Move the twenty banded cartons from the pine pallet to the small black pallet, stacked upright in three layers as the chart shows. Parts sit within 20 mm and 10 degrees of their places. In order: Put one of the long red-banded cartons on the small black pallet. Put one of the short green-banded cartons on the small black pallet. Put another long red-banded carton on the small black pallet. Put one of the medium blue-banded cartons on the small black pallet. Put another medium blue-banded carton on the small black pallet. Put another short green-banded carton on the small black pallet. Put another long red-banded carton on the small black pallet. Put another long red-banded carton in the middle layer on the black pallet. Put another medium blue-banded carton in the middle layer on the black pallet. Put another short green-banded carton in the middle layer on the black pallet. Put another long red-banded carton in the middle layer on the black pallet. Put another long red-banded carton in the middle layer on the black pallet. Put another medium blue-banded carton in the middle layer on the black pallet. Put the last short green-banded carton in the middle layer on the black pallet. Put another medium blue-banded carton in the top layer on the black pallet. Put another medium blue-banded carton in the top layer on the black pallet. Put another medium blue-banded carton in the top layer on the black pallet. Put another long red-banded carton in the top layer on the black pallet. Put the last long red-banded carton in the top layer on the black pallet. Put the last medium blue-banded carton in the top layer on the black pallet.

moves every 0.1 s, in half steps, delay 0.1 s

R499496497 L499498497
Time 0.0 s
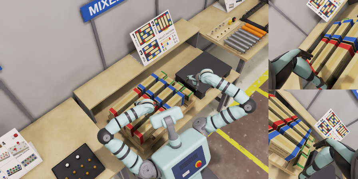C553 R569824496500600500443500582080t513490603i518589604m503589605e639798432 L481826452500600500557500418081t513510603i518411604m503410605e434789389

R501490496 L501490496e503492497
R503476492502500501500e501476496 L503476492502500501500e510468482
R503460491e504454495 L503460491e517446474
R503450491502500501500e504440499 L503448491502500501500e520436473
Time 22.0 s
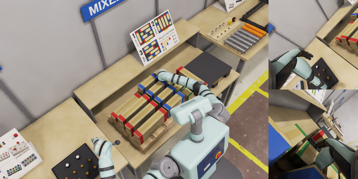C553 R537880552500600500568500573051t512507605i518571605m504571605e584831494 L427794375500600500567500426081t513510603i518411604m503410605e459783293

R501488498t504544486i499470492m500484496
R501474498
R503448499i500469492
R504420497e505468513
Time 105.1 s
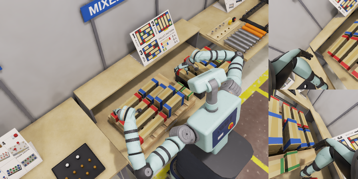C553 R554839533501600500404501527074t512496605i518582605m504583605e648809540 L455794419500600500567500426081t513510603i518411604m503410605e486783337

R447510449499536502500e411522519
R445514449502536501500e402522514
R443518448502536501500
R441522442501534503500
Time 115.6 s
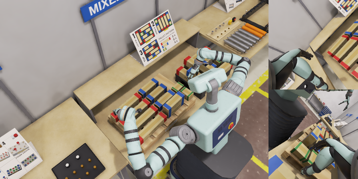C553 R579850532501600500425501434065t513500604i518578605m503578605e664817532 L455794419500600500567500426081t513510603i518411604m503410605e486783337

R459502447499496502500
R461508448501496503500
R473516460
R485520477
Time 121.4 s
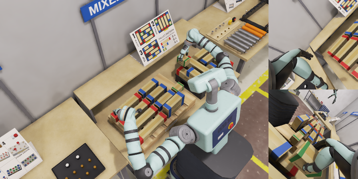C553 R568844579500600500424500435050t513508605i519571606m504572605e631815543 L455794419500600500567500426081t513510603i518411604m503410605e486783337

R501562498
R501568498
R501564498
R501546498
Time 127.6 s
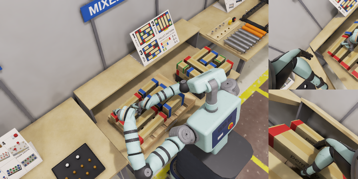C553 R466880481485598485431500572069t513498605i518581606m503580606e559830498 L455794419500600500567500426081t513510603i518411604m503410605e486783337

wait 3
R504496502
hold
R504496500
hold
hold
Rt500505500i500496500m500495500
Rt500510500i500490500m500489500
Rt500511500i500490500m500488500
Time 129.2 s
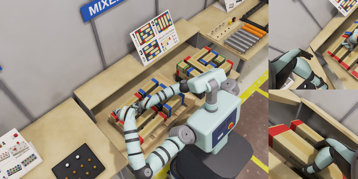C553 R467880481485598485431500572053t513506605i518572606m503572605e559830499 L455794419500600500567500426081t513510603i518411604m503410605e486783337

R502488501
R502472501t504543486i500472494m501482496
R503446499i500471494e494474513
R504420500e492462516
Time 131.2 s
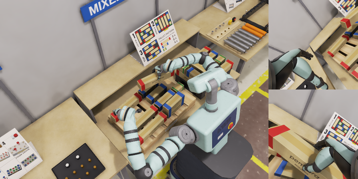C553 R514825527480598491459500591051t513508605i519572606m504572605e599802541 L455794419500600500567500426081t513510603i518411604m503410605e486783337

R584470566499534497500
R585472564501536498500e568470516
R586478565501536498500
R587482563500536500500
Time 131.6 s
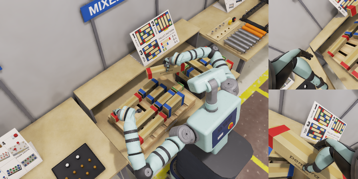C553 R535820543479598497487500599051t513508605i519572606m504572605e615795544 L455794419500600500567500426081t513510603i518411604m503410605e486784337

R586484560500538500500
R587488558501538498500
R588490557499536497500
R589494555498536499500
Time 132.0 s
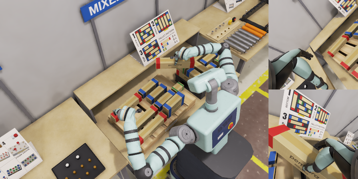C553 R551819554479598502511500599051t513508605i519572606m504572605e631789543 L455794419500600500567500426081t513510603i518411604m503410605e486784337

R592498554500538500500e563492489
R593500555501538498500
R594504553501536498500
R595508551501536498500
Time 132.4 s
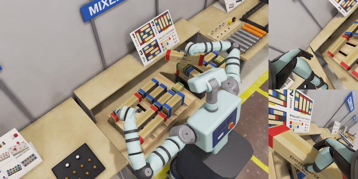C553 R572820566480598508538500593051t513508605i519572606m504572605e646787539 L455794419500600500567500426081t513510603i518411604m503410605e486783337

R594510548501534498500
R594512548500532500500
R595516547500532500500
R594518544501530498500
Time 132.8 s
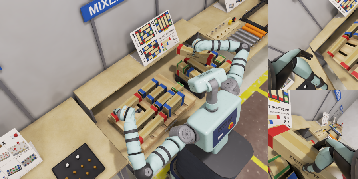C553 R595825578483598512562501578051t513508605i519572606m504572605e659785533 L455794419500600500567500426081t513510603i518411604m503410605e486783337

R592524540503526499500t505543486
R589532537502524501500
R578538532500520500500
R560544523501512498500
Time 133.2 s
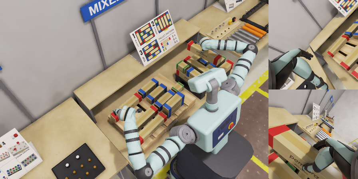C553 R613834586486598515574500567051t514508605i519572606m504572605e667783527 L455794419500600500567500426081t513510603i518411604m503410605e486783337

R538544514501508498500
R520536505
R507522499
R502506496
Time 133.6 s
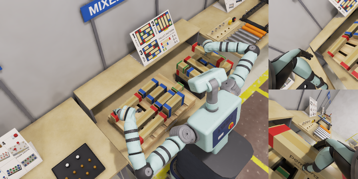C553 R617842588487598516576500565051t514508605i519572606m504572605e668784527 L455794420500600500567500426081t513510603i518411604m503410605e486783337

hold
hold
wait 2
R500494496
R498494495
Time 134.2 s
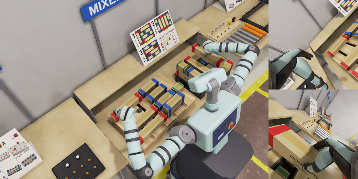C553 R617842587487598516576500565051t514508605i519572606m504572605e668784527 L455794419500600500567500426081t513510603i518411604m503410605e486783337

hold
hold
hold
R501506498
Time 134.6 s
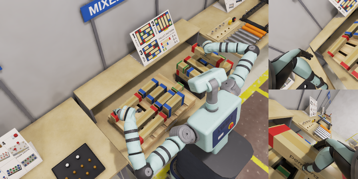C553 R617842587487598516576500565051t514508605i519572606m504572605e668784527 L455794419500600500567500426081t513510603i518411604m503410605e486783337

R501524498501498503500
R502546496
R504560497
R502564496
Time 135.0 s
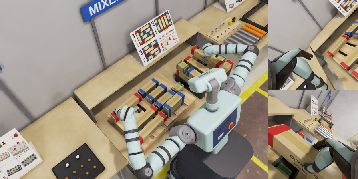C553 R617855587486598516575500566051t514508605i519572606m504572605e667787528 L455794419500600500567500426081t513510603i518411604m503410605e486783337

R501558498
R501542498
R502526496
R502508496
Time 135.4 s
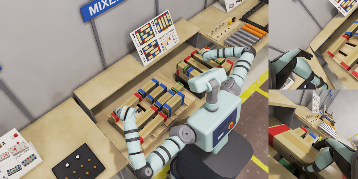C553 R617864587485598516575500566051t514508605i519572606m504572605e666792531 L455794419500600500567500426081t513510603i518411604m503410605e486783337

Rt502543486m500483496
hold
R501496498
R501498498t501533492i498478496m500487497
Rt500512499i499492499m500495499
R501496498t500499500i500501500m500501500
R501494498t500499500i501501500m500501500
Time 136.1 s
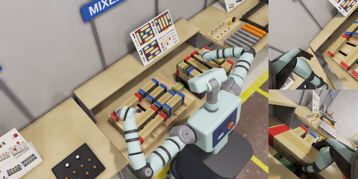C553 R617864587486598516575500566055t514505605i518573605m504573605e666792531 L455794419500600500567500426081t513510603i518411604m503410605e486783337

Rt500499500i501502500m500502500
R502492496t500499500i500502500m500502500
R502488496t500495499i500506500m500506500
R501480498t500492499i500509500m500508500
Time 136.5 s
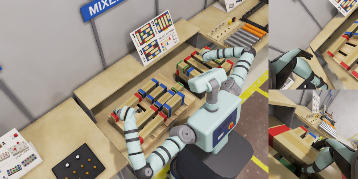C553 R617863587485598516575500566059t514504605i518576606m504576605e666791530 L455794419500600500567500426081t513510603i518411604m503410605e486783337

R497470496t499495500i500507500m500505500
R484454492501496498500t499498500i499502500m500501500
R466446483501492498500t499501501i499498500m500497500
R437458469499486497500t500502500i499496500
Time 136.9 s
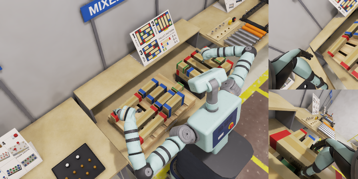C553 R611853585486598516572499569068t513499604i518581606m504579605e666789530 L455794419500600500567500426081t513510603i518411604m503410605e486783337

R414478458499478497500
R404494451499474497500t500501500i500498500
R403502448500472496500
R404504446500470496500e440524531
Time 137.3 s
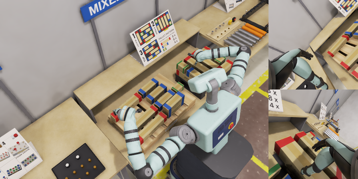C553 R592853575486598513559498581065t513500604i518578606m504578605e656795537 L455794419500600500567500426081t513510603i518411604m503410605e486783337

R406504443500468496500e435524528
R408504442500466496500
R409506440500464496500
R410504438500464496500
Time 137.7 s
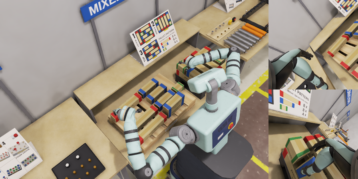C553 R571854563488599509536496593065t513500605i518578606m504578605e642800542 L455794419500600500567500426081t513510603i518411604m503410605e486783337

R414506435499464497500
R416506434499462497500
R418504435500462496500
R419504434500464496500
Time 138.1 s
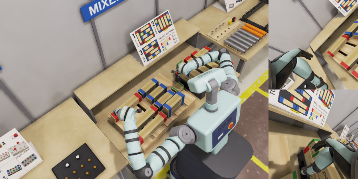C553 R549856547490599506505495600065t513500605i518578606m504578605e625806545 L455794419500600500567500426081t513510603i518411604m503410605e486783337

R423506431498464495500
R424504427498462495500
R425504425499462497500
R424504423499464497500
